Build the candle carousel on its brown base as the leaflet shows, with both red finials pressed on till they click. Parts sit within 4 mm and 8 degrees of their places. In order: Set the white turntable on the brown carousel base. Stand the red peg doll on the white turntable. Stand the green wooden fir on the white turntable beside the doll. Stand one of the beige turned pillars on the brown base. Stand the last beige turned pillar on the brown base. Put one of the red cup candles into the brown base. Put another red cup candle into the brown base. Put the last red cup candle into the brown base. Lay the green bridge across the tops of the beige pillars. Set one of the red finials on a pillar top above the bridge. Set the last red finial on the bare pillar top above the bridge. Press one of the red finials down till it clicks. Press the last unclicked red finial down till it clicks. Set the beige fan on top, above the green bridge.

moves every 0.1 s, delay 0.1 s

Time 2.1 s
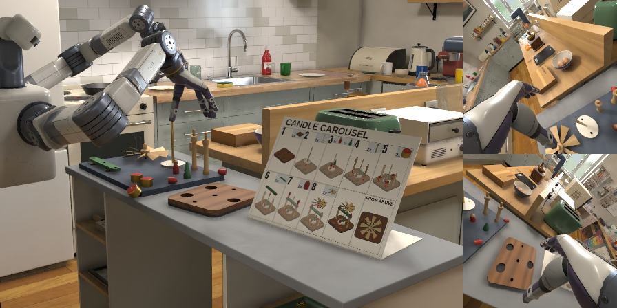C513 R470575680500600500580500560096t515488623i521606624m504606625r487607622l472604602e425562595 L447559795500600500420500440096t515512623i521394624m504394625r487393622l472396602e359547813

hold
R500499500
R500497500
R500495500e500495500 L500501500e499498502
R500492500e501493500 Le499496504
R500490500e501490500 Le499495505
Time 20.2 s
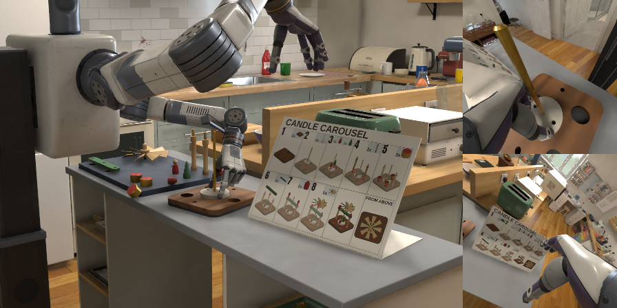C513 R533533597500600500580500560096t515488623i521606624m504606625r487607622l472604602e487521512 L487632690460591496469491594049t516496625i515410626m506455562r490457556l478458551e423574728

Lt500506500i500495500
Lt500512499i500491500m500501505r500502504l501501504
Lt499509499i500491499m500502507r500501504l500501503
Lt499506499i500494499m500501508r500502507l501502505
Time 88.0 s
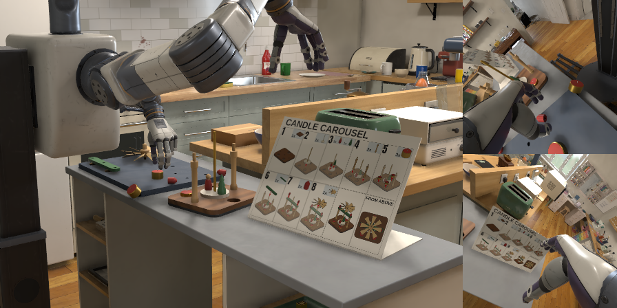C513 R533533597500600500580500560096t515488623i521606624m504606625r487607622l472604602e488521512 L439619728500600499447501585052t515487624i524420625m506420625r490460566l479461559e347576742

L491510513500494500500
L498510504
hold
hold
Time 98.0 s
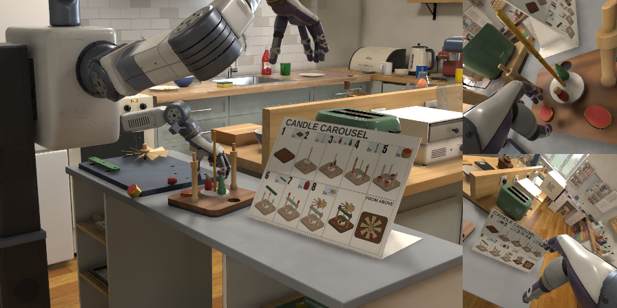C513 R533525597500600500580500560096t515488623i521606624m504606625r487607622l472604602e487511512 L483626711500600502402500519052t515488624i523421625m506421625r490460566l479461559e380590731

R500476500e500476500 L500476500e500477500
R500480500e502481500 L500481500e499478499
R500487500e503489500 L500487500e499482498
Le499491499
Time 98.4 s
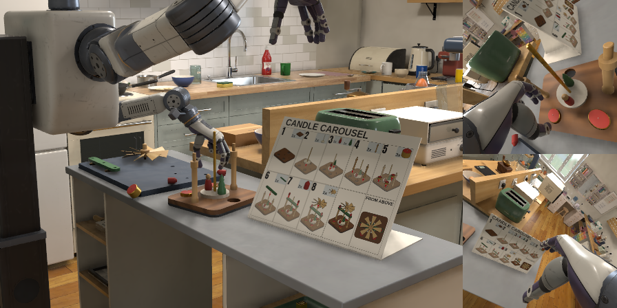C513 R533516597500600500580500560096t515488623i521606624m504606625r487607622l472604602e487503512 L483616711500600502402500519050t515486624i523421625m506421625r490460566l479461559e380581731

hold
hold
hold
hold
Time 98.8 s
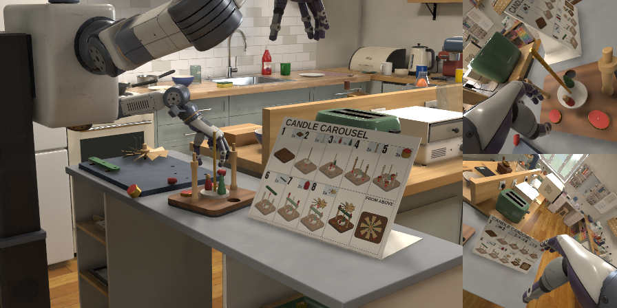C513 R533516597500600500580500560096t515488623i521606624m504606625r487607622l472604602e487503512 L483616711500600502402500519050t515486624i523421625m506421625r490460566l479461559e379581731

L495500499502502499500t500501500i500499500m500498500
L488500497504504499500
R500500500 L476500494507507498500
L465500491510510497500
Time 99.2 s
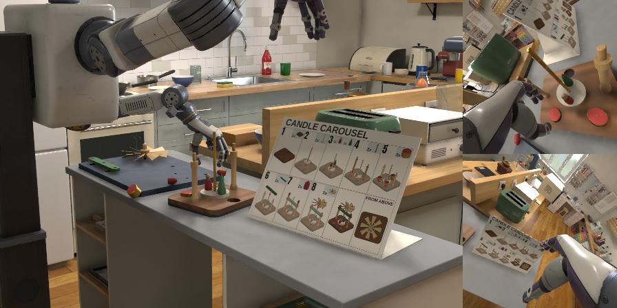C513 R533516597500600500580500560096t515488623i521606624m504606625r487607622l472604602e487503512 L481616711501600505402500522051t515486624i523420625m506420625r490460566l479461559e377580731

L458501490513513496500
L455503490513513496500
L455505490513514495500
L455506490513514495500
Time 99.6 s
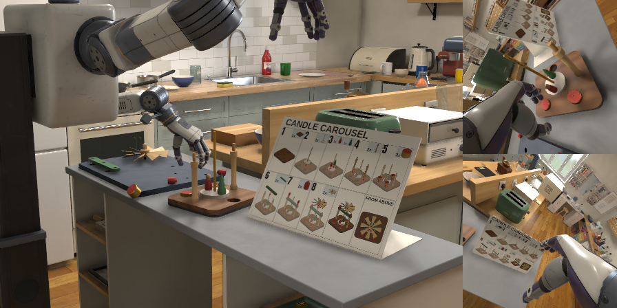C513 R532516597500600500580500560096t515488623i521606624m504606625r487607622l472604602e487503512 L463616708510597522408500539052t515486624i523420625m506420625r490460566l479461559e358576734

L455507490513514494500
L455507490512513493500
L454507490512513492500
L454507491511514492500
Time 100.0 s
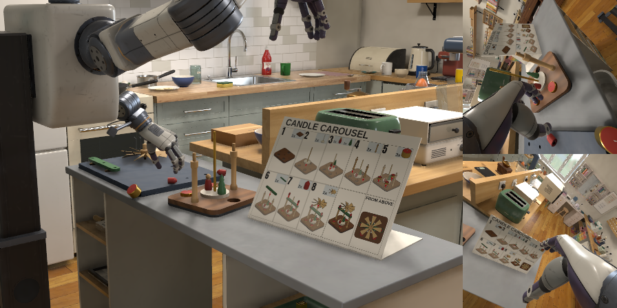C513 R533516597500600500580500560096t515488623i521606624m504606625r487607622l472604602e487503512 L446619704524590536417500555052t515486624i523420625m506420625r490460566l479461559e338567734

L454508491511514491500
L455508492511513491500
L458508492510512491500
L462507493508512492500
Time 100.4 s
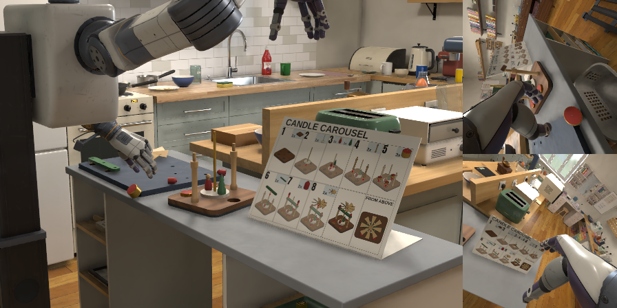C513 R533516597500600500580500560096t515488623i521606624m504606625r487607622l472604602e487503512 L429621701542580543428500570052t515486624i523420625m506420625r490460566l479461559e322552732

L474510495506509494500
L488514499503505497500e493496496
L498512502501502499500e499504497
Le501502500
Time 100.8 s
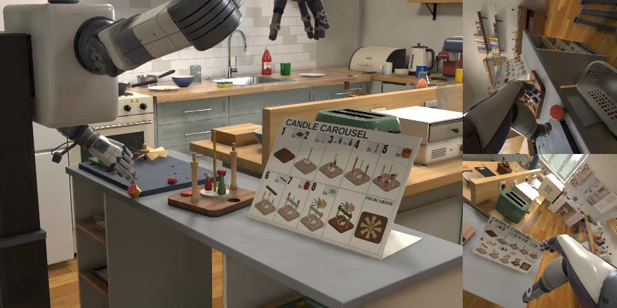C513 R532515597500600500580500560096t515488623i521606624m504606625r487607622l472604602e487503512 L420625699552574543436500577052t515486624i523420625m506420625r490460566l479461559e317548730

hold
hold
hold
L501503500500499500500
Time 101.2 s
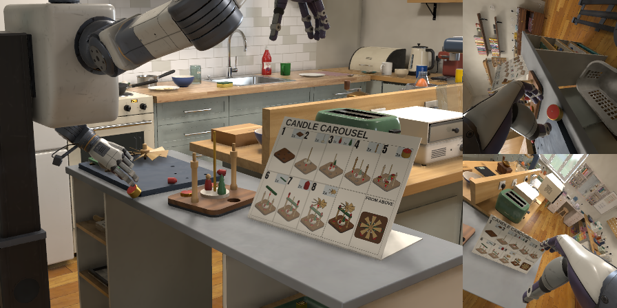C513 R533516597500600500580500560096t515488623i521606624m504606625r487607622l472604602e487503512 L420626700552574543437500577052t515486624i523420625m506420625r490460566l479461559e317548730

L502507502500498500500
L504511503500497500500
L505514504500497500500
L505515503
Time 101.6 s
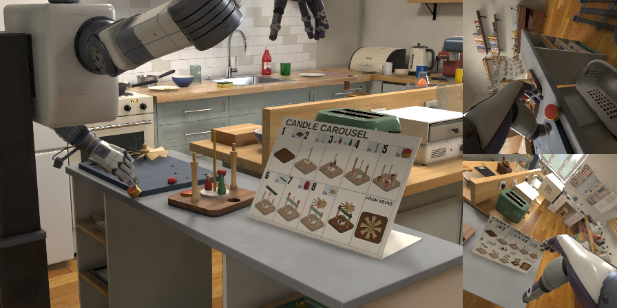C513 R533516597500600500580500560096t515488623i521606624m504606625r487607622l472604602e487503512 L421629700551574544434500575052t515486624i523420625m506420625r490460566l479461559e317552728

L504514503500499500500
L503510502
L502506502
L501503501
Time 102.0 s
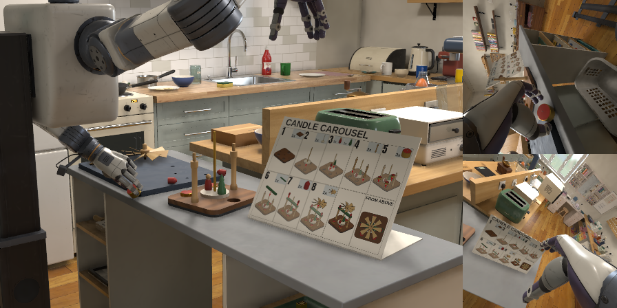C513 R533516597500600500580500560096t515488623i521606624m504606625r487607622l472604602e487503512 L423634701550574545433500575052t515486624i523420625m506420625r490460566l479461559e318556727

hold
hold
hold
Lt500495500i500505500m500505500
hold
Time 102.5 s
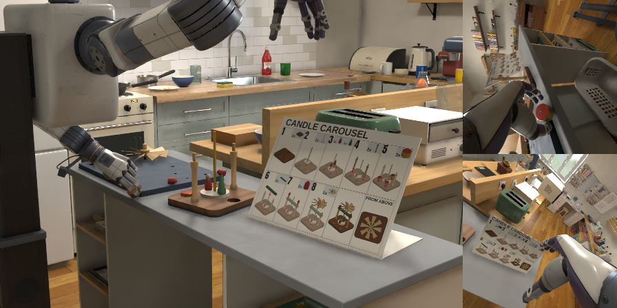C513 R533516597500600500580500560096t515488623i521606624m504606625r487607622l472604602e487503512 L423634702550574545433500575050t515486624i523421625m506420625r490460566l479461559e318556726

Lt500495500m500505500
Lt500496500i500504500m500505500
Lt500496500i500504500m500505500
Lt500496500i500504500m500505500
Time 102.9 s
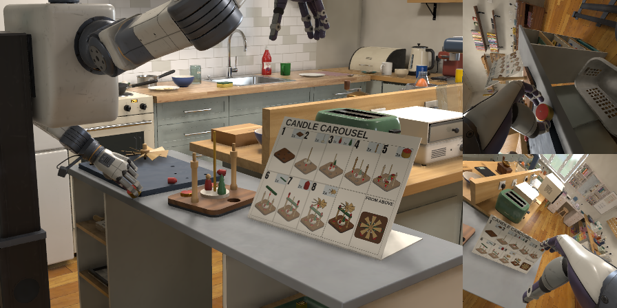C513 R533516597500600500580500560096t515488623i521606624m504606625r487607622l472604602e487503512 L423634702550574545433500575038t515480624i523427625m506428625r490460566l479461559e318556726

Lt500496500i500504500m500505500
Lt500496500i500504500m500505500
Lt500501500i500504500m500499500
Lt500497499i500501500m500501499
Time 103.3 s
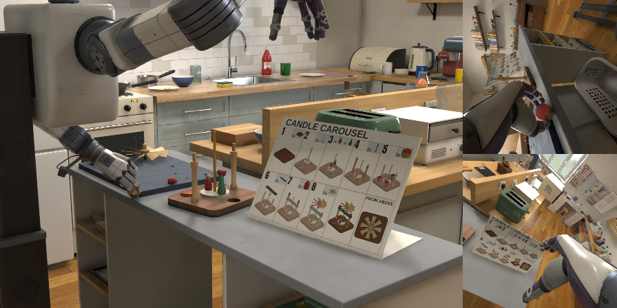C513 R533516597500600500580500560096t515488623i521606624m504606625r487607622l472604602e487503512 L423634702550574545433500575034t515479625i524431625m506431626r490460566l479461559e318556726

Lt500489498i500502499m500505498r500500499l500500499
Lt501483497i499505499m500508498r500500497l501500497
Lt501487497i499505499m500506498
Lm500507498r500500497l501499497
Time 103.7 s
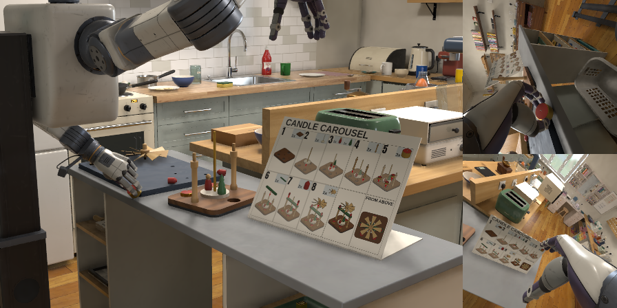C513 R533516597500600500580500560096t515488623i521606624m504606625r487607622l472604602e487503512 L423634702550574545433500575031t515476624i523430625m506430625r490460563l479461557e318556726

Lt501489498r500500497l501500498
Ll500500498
Lr500500497l500500498
L500499500
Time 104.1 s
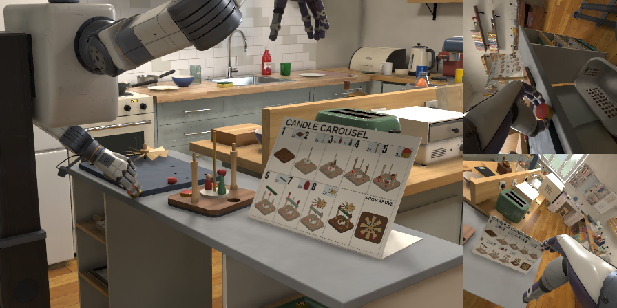C513 R533516597500600500580500560096t515488623i521606624m504606625r487607622l472604602e487503512 L423634702550574545433500575032t516477624i523430625m506431625r490460560l479460554e318556726

L500496500r500499497l500499498
L500491500
L503482497500501500500
L508474494499502501500t500488497r499499499l500499498
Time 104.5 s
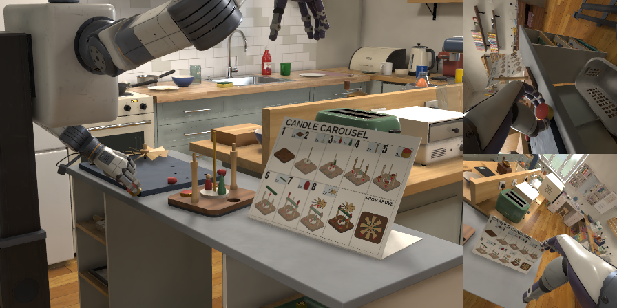C513 R533516597500600500580500560096t515488623i521606624m504606625r487607622l472604602e487503512 L423631701550574545434500575032t516477624i523430625m506431625r490459557l479459552e319554728

L518466488498505503500e518490520
L526462482496509505500e525498519
L531461477495511506500r500499499e531505520
L532460474494511506500
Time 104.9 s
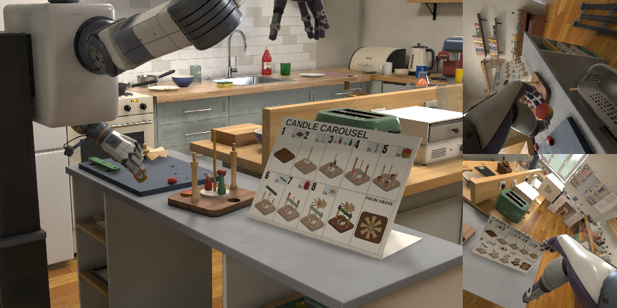C513 R533516597500600500580500560096t515488623i521606624m504606625r487607622l472604602e487503512 L432617695550578537441500581031t516477624i523430625m506431625r490458557l478458551e327553736

L532459474495511506500t500487497i500506499m500507498r500498499
L533459474495512507500
L532460475495512507500t500486497i499507499m500508498
L533459475496512507500t500485496i499507498
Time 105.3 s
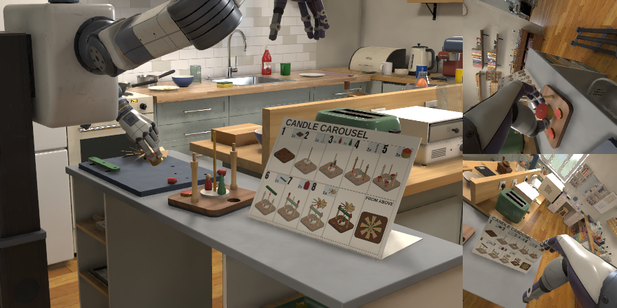C513 R532516597500600500580500560096t515488623i521606624m504606625r487607622l472604602e487503512 L445601684548585524455501589031t515477624i524431625m506431625r490457556l478458551e347559742

L533459475496511507500t500483496i499508498m500509497
L534459474496511508500
L533460474497511508500
L533460475497512507500t501483496
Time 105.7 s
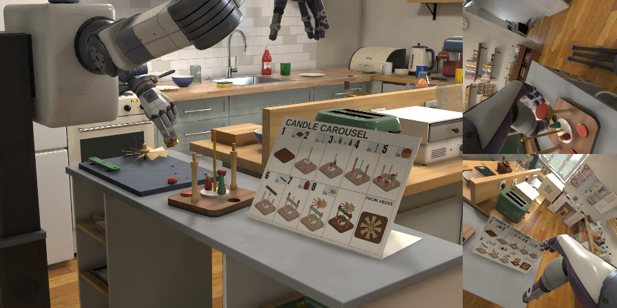C513 R533516597500600500580500560096t515488623i521606624m504606625r487607622l472604602e487503512 L458585674541590513469501595031t515476624i524431625m506431625r490457556l478458551e375562745

L533463476497512507500
L532469480498511508500
L531481485498511508500
L529494491498511507500
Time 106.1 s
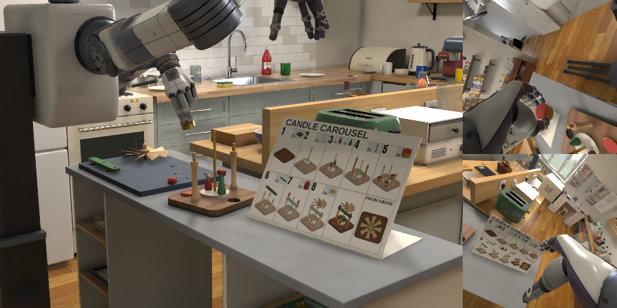C513 R533516597500600500580500560096t515488623i521606624m504606625r487607622l472604602e487503512 L470573665533594504485501599031t515476624i524431625m506431625r490457556l478458551e401557741

L528511498498511507500
L527523504499511507500
L526536510499511508500
L525544514500511508500
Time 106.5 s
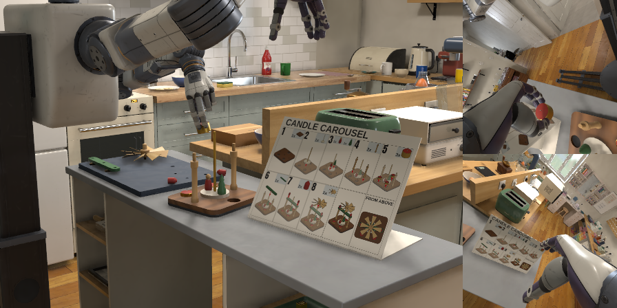C513 R533516597500600500580500560096t515488623i521606624m504606625r487607622l472604602e487503512 L481581666523597498500502600031t515476624i524431625m506431625r490457556l478458551e411558736

L524549516500511508500
L524550516501511507500t502483496
L524550516501511507500
L524550516501511507500
